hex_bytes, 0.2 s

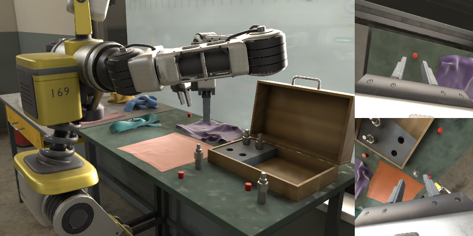R 84 274 964, 2 100 -1, -8 -1 -100, 49. L 36 375 1540, 24 95 20, 62 1 -79, 40. Base. Camera 1207, 0 28 96, 100 1 0

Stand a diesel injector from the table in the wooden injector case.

72282895480D7E0793851800800800800800800A40800800800
